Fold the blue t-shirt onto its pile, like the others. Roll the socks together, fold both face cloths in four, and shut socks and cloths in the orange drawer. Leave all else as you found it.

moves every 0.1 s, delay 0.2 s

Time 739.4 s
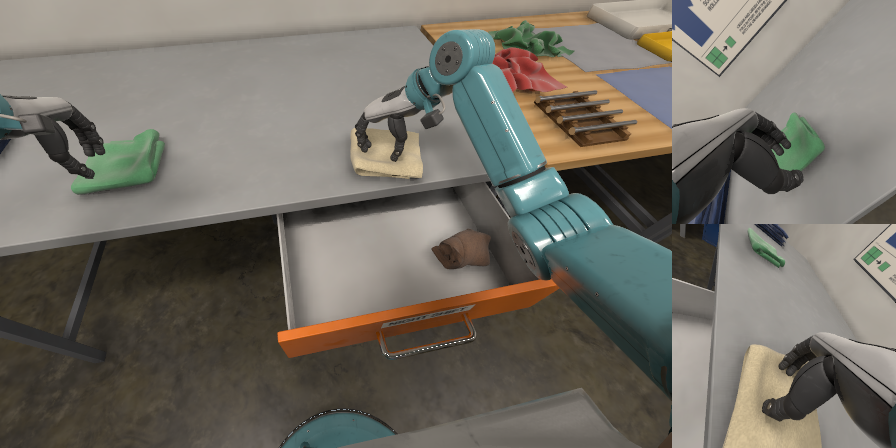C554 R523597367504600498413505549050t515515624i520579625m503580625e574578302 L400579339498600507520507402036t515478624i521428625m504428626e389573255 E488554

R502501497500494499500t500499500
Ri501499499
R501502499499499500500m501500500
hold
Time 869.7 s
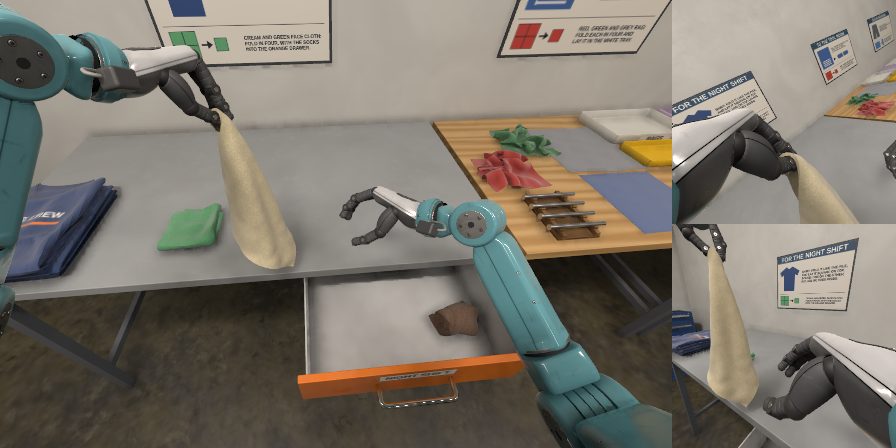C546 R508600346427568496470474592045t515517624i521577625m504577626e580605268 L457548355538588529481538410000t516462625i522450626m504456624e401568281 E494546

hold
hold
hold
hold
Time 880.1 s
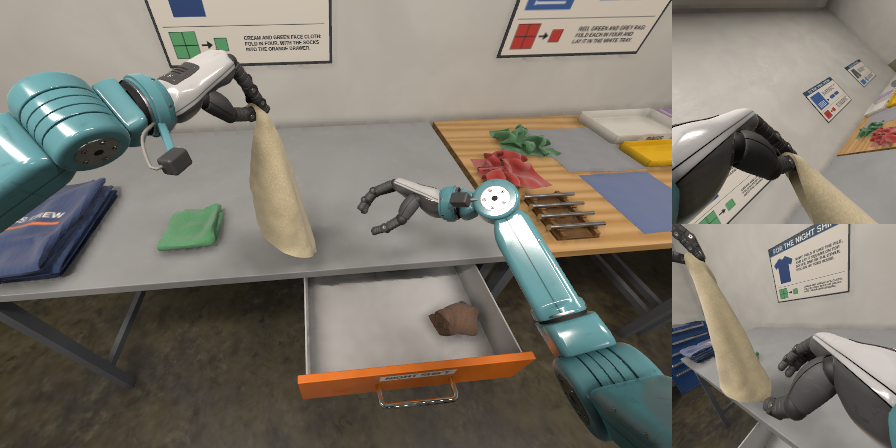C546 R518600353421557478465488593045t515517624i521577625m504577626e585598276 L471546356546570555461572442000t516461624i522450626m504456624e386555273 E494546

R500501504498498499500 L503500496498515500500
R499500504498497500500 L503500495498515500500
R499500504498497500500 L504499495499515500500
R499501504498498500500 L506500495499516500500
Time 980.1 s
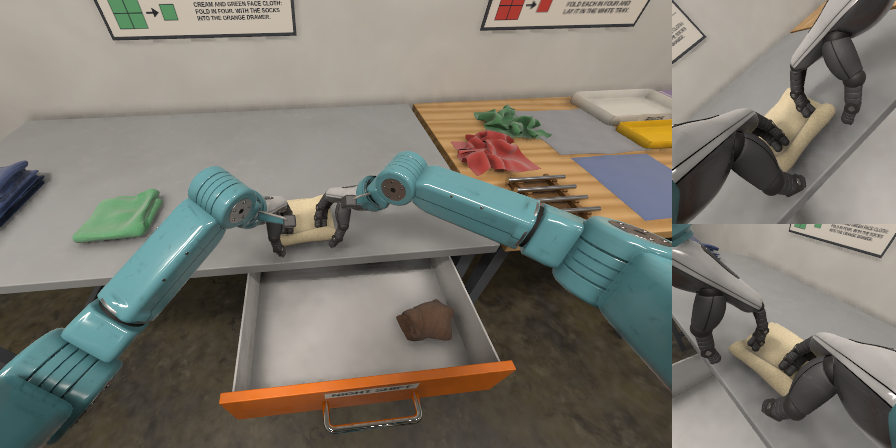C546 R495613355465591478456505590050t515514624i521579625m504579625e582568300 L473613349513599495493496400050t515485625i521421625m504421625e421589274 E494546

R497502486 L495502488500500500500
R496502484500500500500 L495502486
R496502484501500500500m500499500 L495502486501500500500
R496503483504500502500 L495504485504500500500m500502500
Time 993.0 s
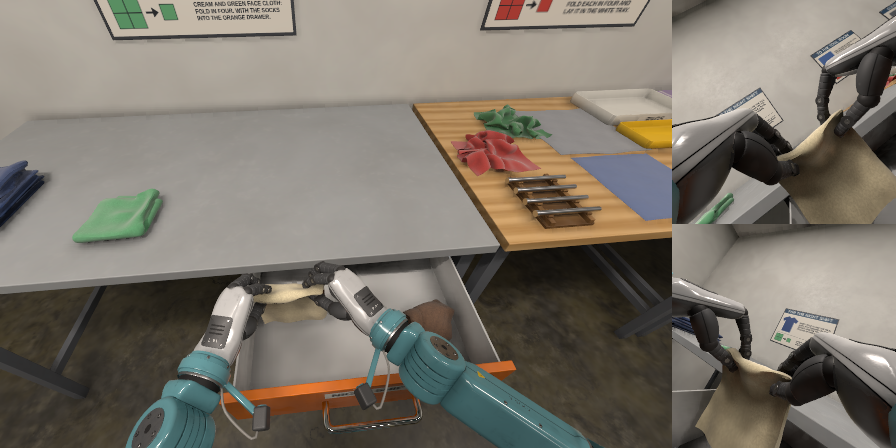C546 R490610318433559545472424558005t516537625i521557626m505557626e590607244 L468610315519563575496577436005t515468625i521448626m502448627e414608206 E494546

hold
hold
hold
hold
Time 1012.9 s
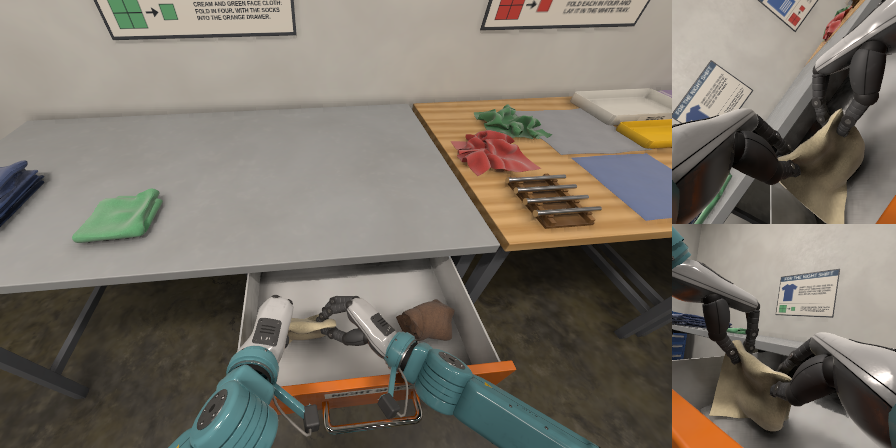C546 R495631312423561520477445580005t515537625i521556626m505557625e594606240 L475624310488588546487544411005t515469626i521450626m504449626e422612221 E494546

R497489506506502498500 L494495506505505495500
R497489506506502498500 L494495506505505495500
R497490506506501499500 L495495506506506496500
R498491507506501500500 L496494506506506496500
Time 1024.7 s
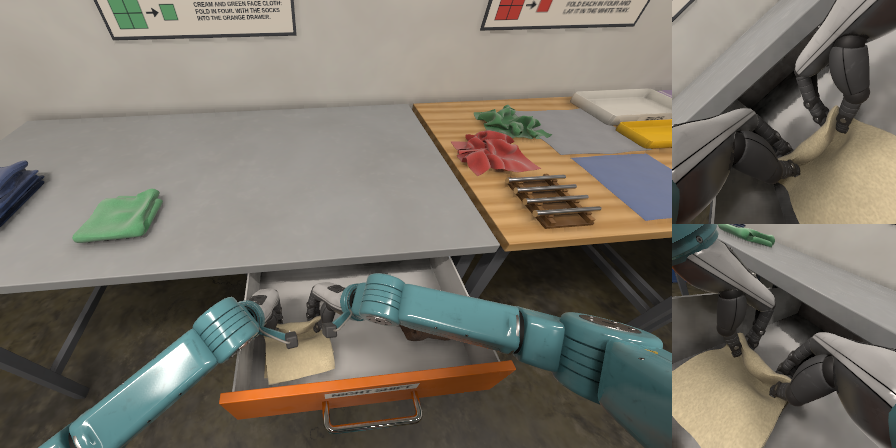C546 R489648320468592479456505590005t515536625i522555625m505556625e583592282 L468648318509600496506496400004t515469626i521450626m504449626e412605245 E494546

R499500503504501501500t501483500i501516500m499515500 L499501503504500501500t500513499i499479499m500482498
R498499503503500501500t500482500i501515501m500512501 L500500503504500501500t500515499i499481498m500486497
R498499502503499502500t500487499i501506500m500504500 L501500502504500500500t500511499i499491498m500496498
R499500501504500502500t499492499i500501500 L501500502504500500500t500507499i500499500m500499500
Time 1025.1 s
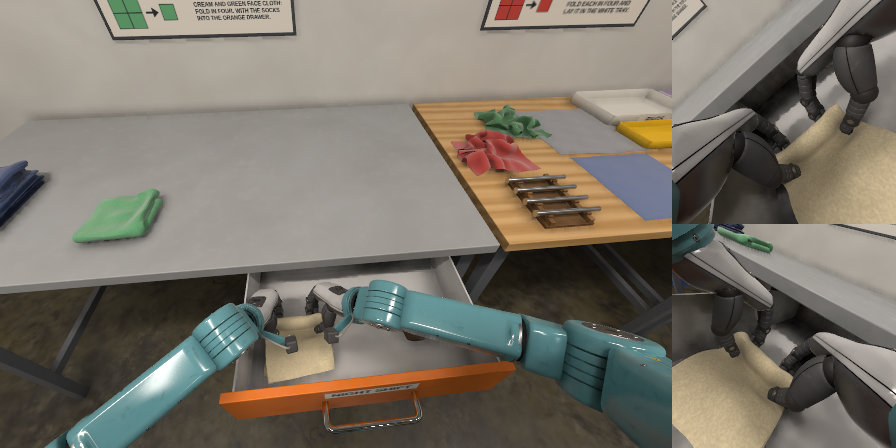C546 R489648322466593485457498590033t516524624i521571625m504572625e584593280 L468648320508600502506501400032t515476624i521430626m504428626e412605243 E494546

R499500502504500502500i500498500m500499500 L500500502504500500500m500502501
R498499502503500502500t499498500m500499500 L500500503504500500500
R499500503502500501500t499500500 L500500503t500500501
R499500503t499502501 L500500503t500498501i500501500
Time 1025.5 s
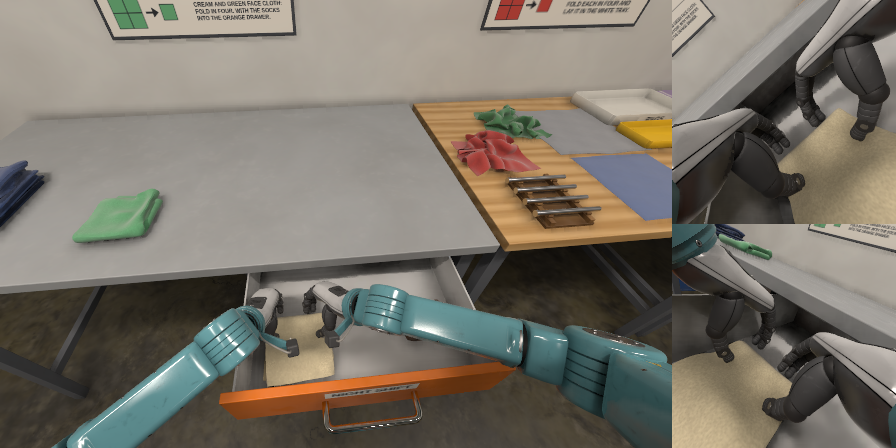C546 R488648323463592490456493590045t515514623i521574625m504574625e584595279 L468648321508599508506507400044t515485623i521426625m504426625e412605242 E494546

R498500503t500504501 L500499504t500497501
R498500503t500504501 L500500504t500496501
R499500502t500504500
Rt500504500 Lt499497500
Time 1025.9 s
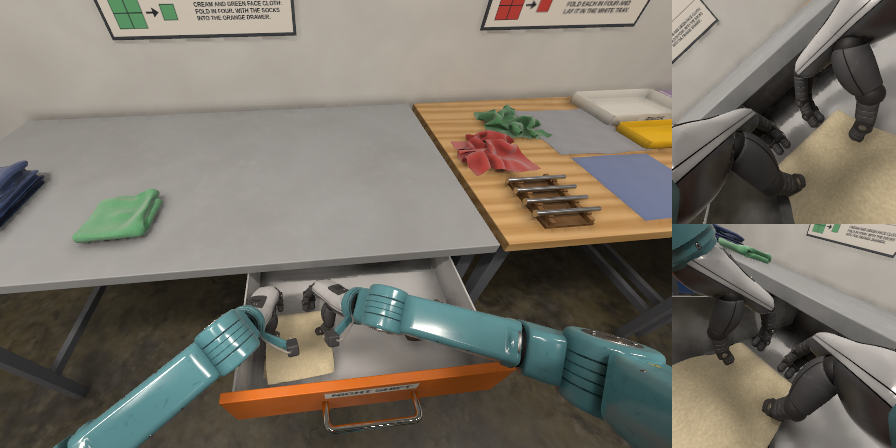C546 R488648324463592491456491590043t515516624i521574625m504574625e583595279 L468648322508599509506508401042t515483624i521427625m504427625e412605242 E494546

Rt500502500i500499500 L499500501t499497500
Rt500506499i500496499m500498499
Rt500510498i500493498m500496499 Lt500498500
Rt500508499i500494499 Lt500498500
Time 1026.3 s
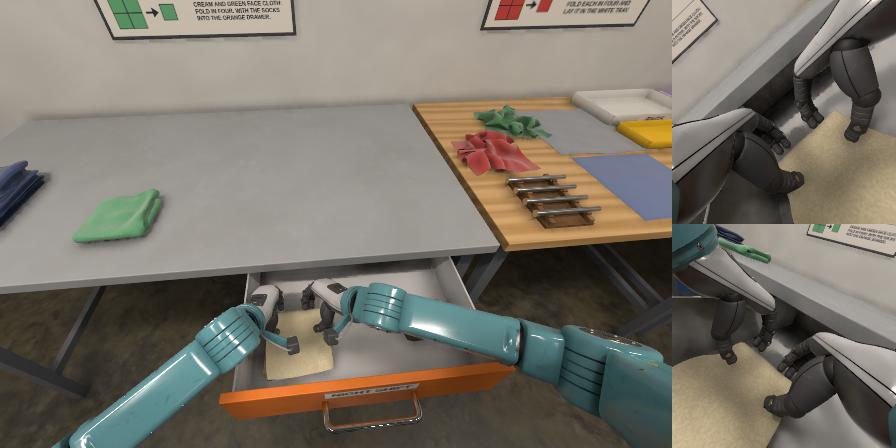C546 R487648324463592491456491590039t515520624i521573625m504574625e583595279 L468648323508599509506508401038t515480625i521427625m504427625e412605243 E494546

Rt500503499i500497500m500498500
Rt500499501i500500501
Rm500499501
Rt500498501 Lt501500499
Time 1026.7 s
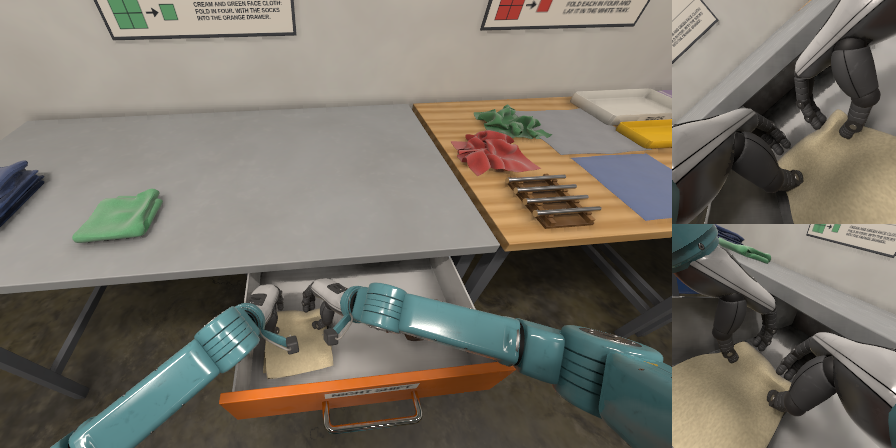C546 R487648324463592491456491590028t515526624i521568625m504569625e583595279 L468648323508599509506508401037t515478624i521427625m504427625e412605243 E494546

Rt500499500
Ri500499500m500499500
Lt500501500
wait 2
R500497500 L500498500
R500494500 L500494500
R500490500 L500490500t500501501
R500486500 L500486499
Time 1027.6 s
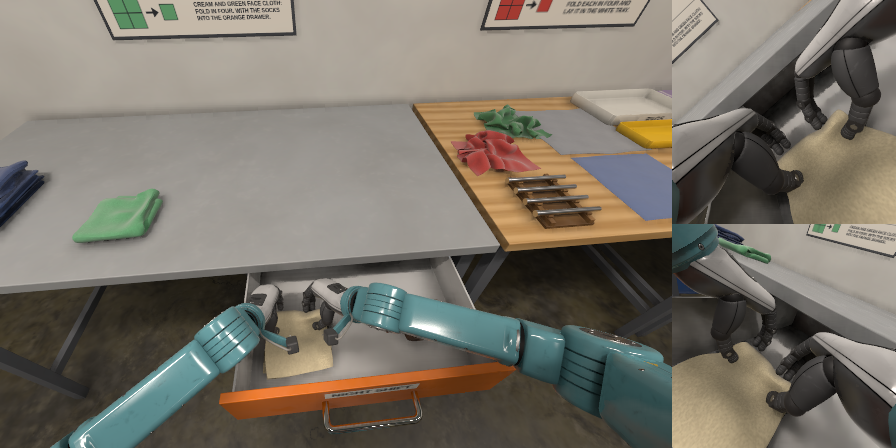C546 R487647324463592491456491590028t515525624i521567625m504569625e584594280 L468647323508599509506508401037t515479624i521427625m504427625e412605243 E494546

R500483499t500495500i500506500m500505500 L500483499
R500481498e505493506 L500481498
R501479496e506492506 L501479497500501500500
R501477495e506492505 L502477495
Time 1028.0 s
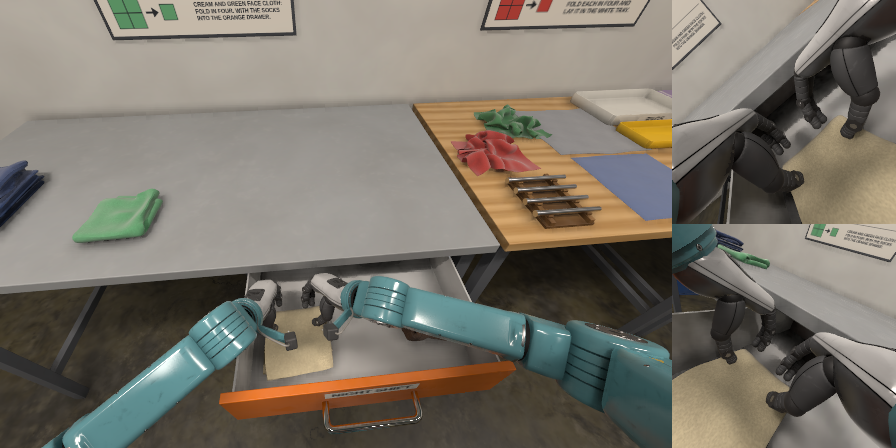C546 R487641324463592491456491590033t515523624i521570625m504571625e585592281 L468641322508599509506508401038t515480625i521427625m504427625e411604244 E494546

R501474495 L502474495500501500500
R501472497 L501472497500501500500
R501469500499500500500 L501469500499502499500
R502467501498500500500 L501467501499503499500e497492517
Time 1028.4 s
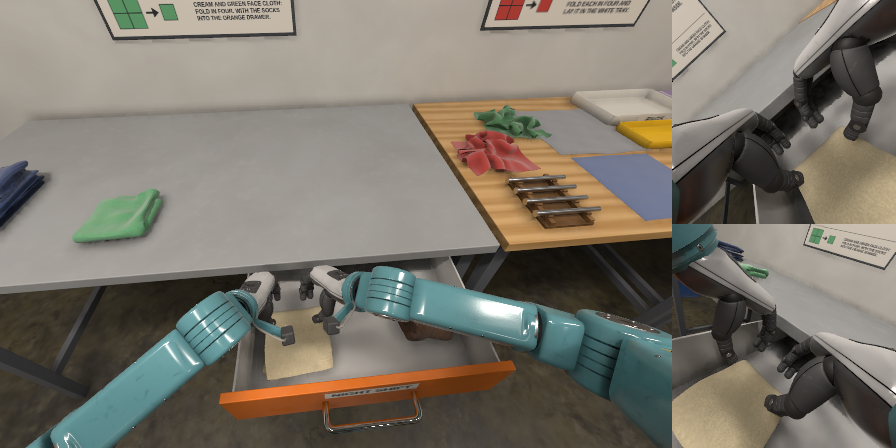C546 R488631322463592491456491590038t515520624i521573625m504574625e587589283 L468631321508599509504509400038t515480625i521427625m504427625e410603246 E494546

R502466503497500500500 L500465503498503499500e497490521
R502465506497500500500 L499465505497503499500
R501465514497500500500 L500465513497503499500
R501466523496500500500 L500467522496503499500
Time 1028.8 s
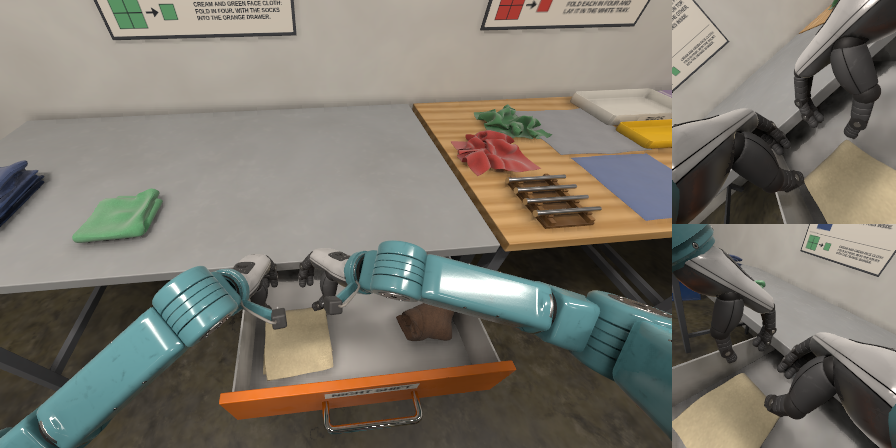C546 R489618322462592489457493590038t515520624i521573625m504574625e588585287 L468618321510599507501507400038t515480625i521427625m504427625e410600252 E494546

R502473529495499499500e494476519 L498473528495502499500
R502480533496499499500e492478517 L498480531495502499500
R502487536496500499500e489482515 L498486535496502499500
R502490538496500498500 L498490537496502499500
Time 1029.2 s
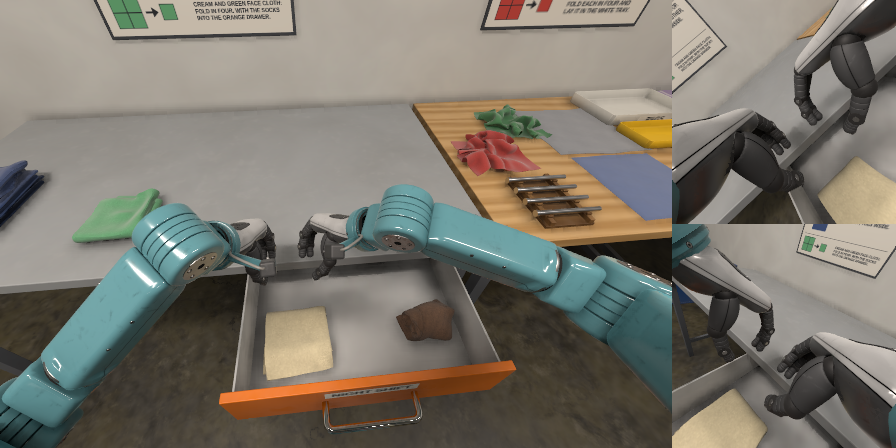C546 R489604332463591483456499590038t515520624i521573625m504574625e586574296 L468604330512599500497501400038t515480625i521427625m504427625e414592267 E494546

R501494533497500498500 L498495532497502499500
R501497524 L498498523498501499500
R501499512500501500500 L499499512
hold
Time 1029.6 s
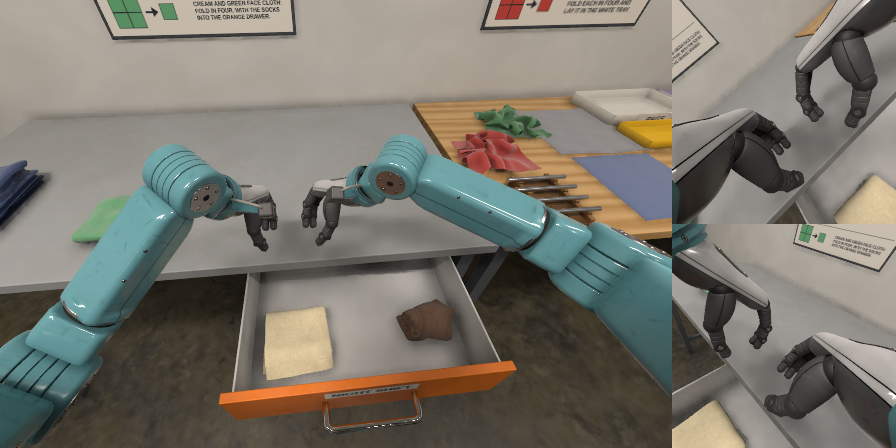C546 R490600346466591478456505590038t515520624i521573625m504574625e580569300 L467600344513599494494495400038t515480625i521427625m504427625e417586275 E494546

hold
R500501500500500500500
hold
hold
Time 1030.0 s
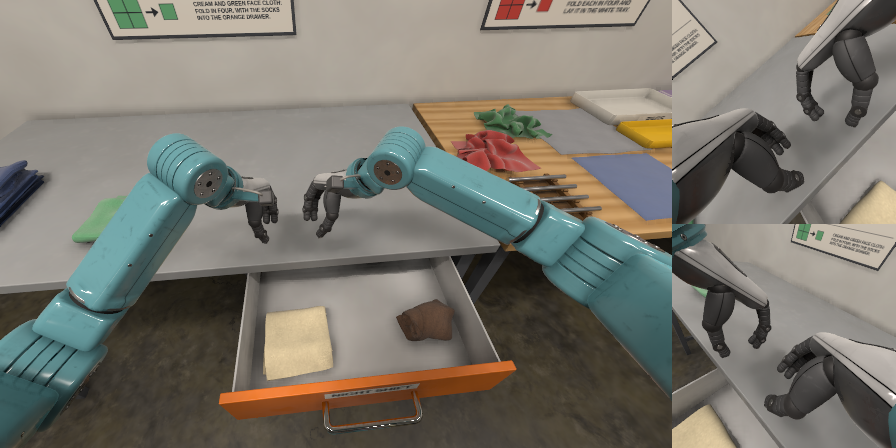C546 R490600349465591478457505590038t515520624i521573625m504574625e580569301 L467600346513599494494494400038t515480625i521427625m504427625e418586276 E494546

B500501500
B500505500
B500514500
B500524500
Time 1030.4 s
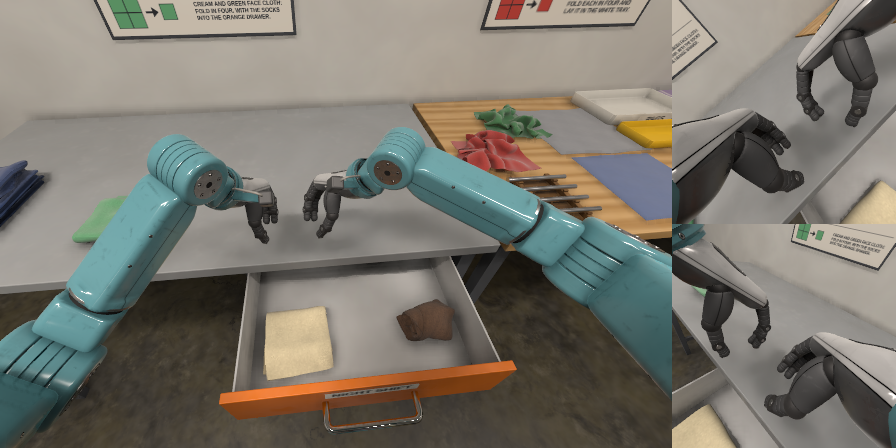C546 R490600349465591478456505590038t515520624i521573625m504574625e579569301 L467600346513599494494495400038t515480625i521427625m504427625e417586276 E494546

B500533500
B500542500
B500549500
B500555500
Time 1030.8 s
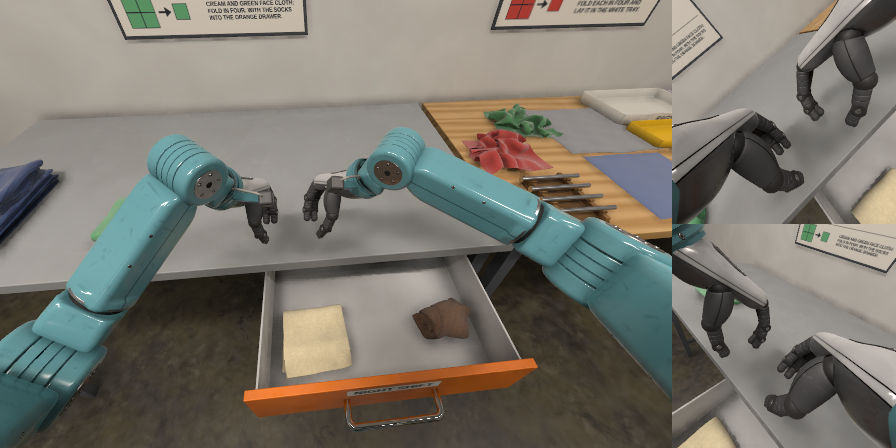C546 R490600349465591478456505590038t515520624i521573625m504574625e582569301 L467600346513599494494495400038t515480625i521427625m504427625e420586276 E494546

B500561500
B500565500
B500567500
B500567500
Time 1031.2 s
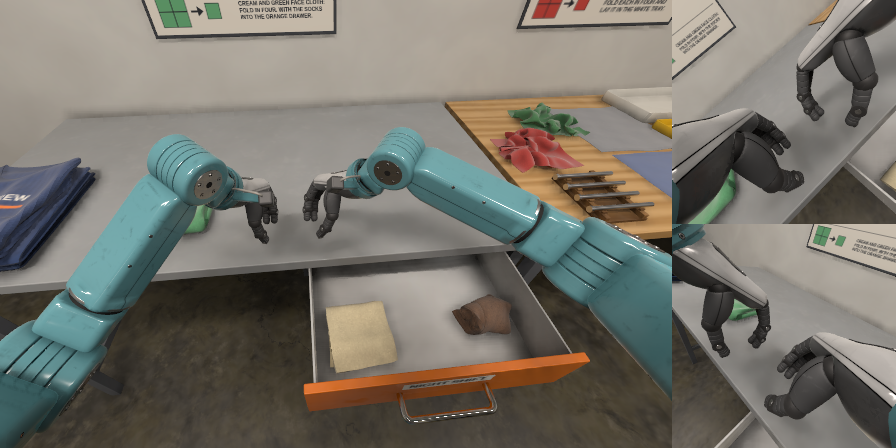C546 R490600349465591478456505590038t515520624i521573625m504574625e580569301 L467600346513599494494495400038t515480625i521427625m504427625e417586276 E494546

B500567500
B500565500
B500562500
B500557500
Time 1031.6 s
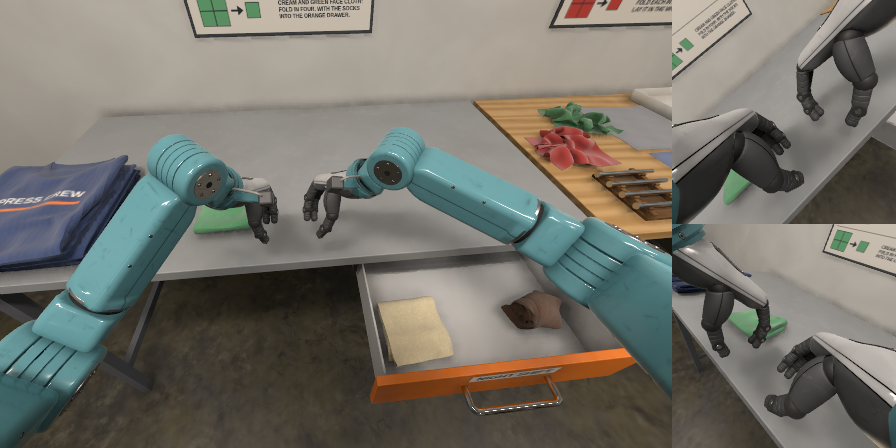C546 R490600349465591478456505590038t515520624i521573625m504574625e580569301 L467600346513599494494495400038t515480625i521427625m504427625e418586276 E494546

B500551500
B500543500
B500535500
B500527500
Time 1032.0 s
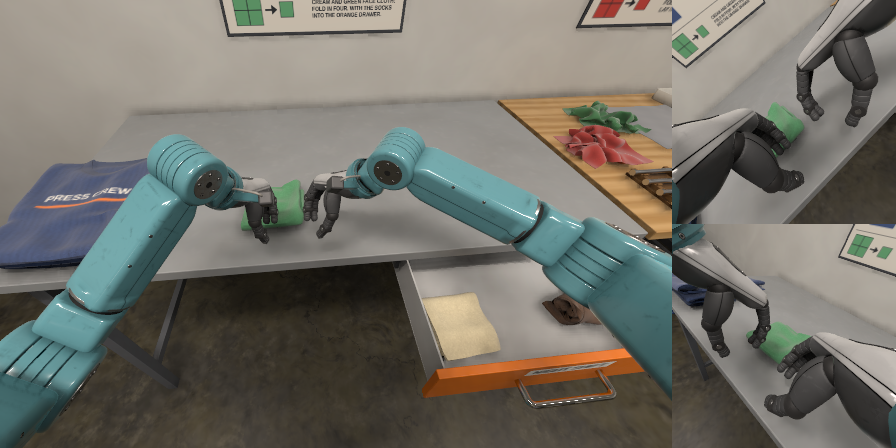C546 R490600349465591478457505590038t515520624i521573625m504574625e580569301 L467600346514599494494495400038t515480625i521427625m504427625e418586276 E494546

B500518500
B500508500
hold
hold
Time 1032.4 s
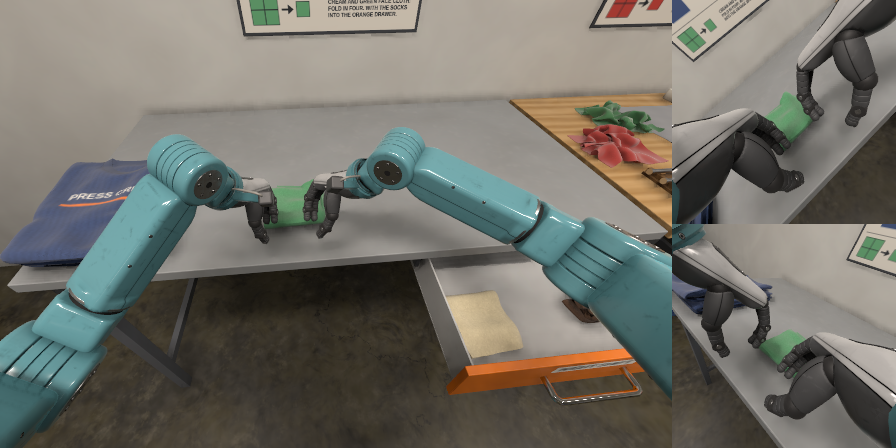C546 R490600349465591478457505590038t515520624i521573625m504574625e580569301 L467600346514599494494495400038t515480625i521427625m504427625e418586276 E494546

hold
hold
hold
hold
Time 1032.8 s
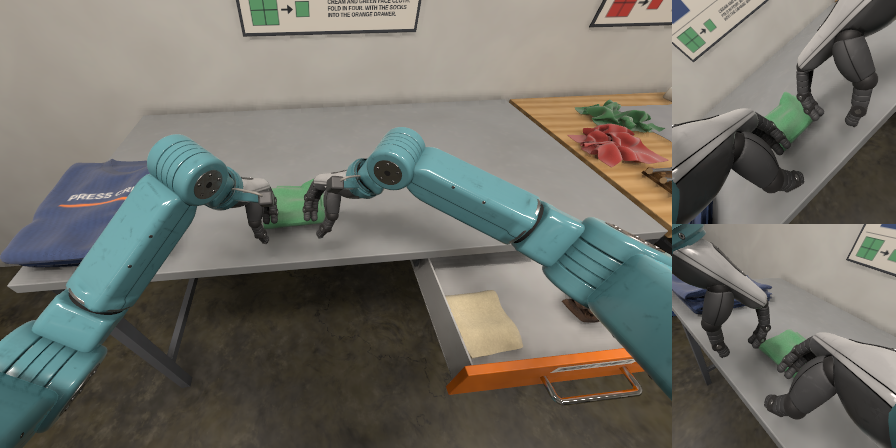C546 R490600349465591478456505590038t515520624i521573625m504574625e580569301 L467600346513599494494495400038t515480625i521427625m504427625e418586276 E494546

R500500506t500495500i500506500m500505500 L500500506t500503499i500496500m500496500
R499500513t500494500m500506500 L499501512t500506499i500494500m500494500
R498501519 L498502517t500505500
R498502521 L498502520m500497500
R498502521 L499502521
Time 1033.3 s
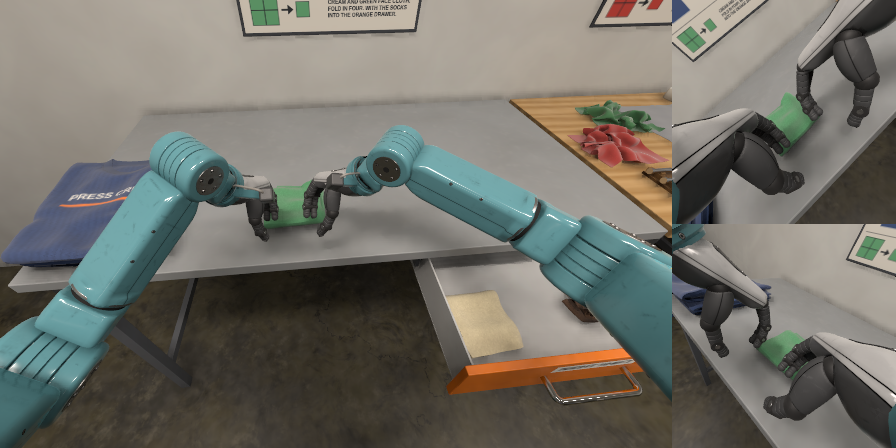C546 R490600352465591478456505590047t515516624i521578625m504578625e577568302 L467600349513599494494494400046t515484624i521422625m504422625e419584277 E494546

R499503520 L499503519
R499505518 L499505517501501500500
R498507517 L499508515
R498508515 L499509513
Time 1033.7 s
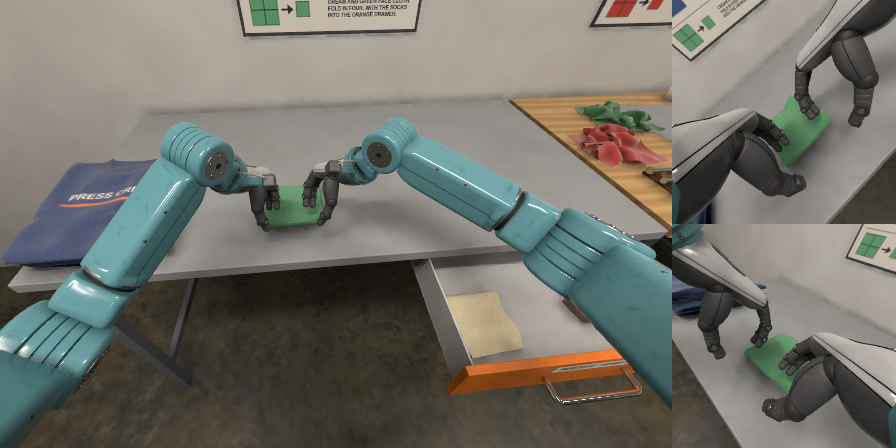C546 R489601361465591477456506590050t515515624i521579625m504580625e571566303 L466601357513599493494494400050t515486625i521421625m504421625e422581281 E494546

R499509511 L499510510
R500510506 L500510506
R499511503 L500510503
R500511502 L500510501
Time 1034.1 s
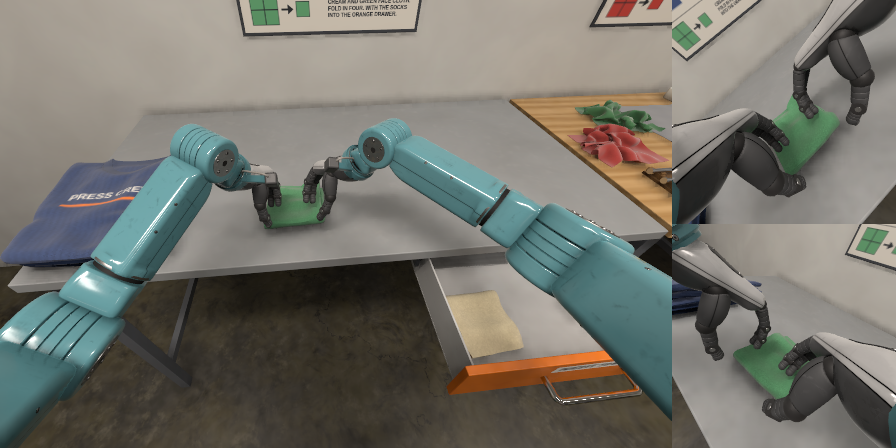C546 R489605366465591478456505590050t515515624i521579625m504580625e567567304 L466605363513599494493495400050t515486625i521421625m504421625e423581282 E494546

R500510501 L499510500
R500508500 L500509500
R500508500 L500508501
R500507500 L500507500
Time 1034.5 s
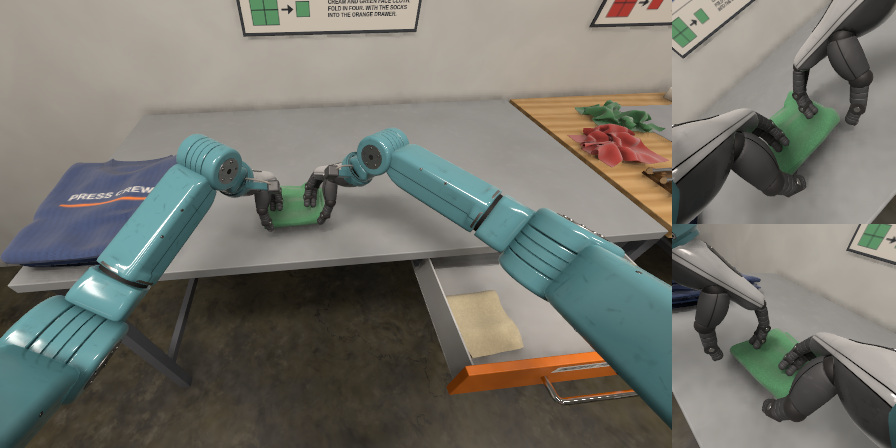C546 R489609367465591478456505590050t515515624i521579625m504580625e566568303 L466609363513599494493495400050t515486625i521421625m504421625e424582281 E494546

R500506500 L500507500
R500505500 L500505500
L500503500
R500502500t500500501 L500502500
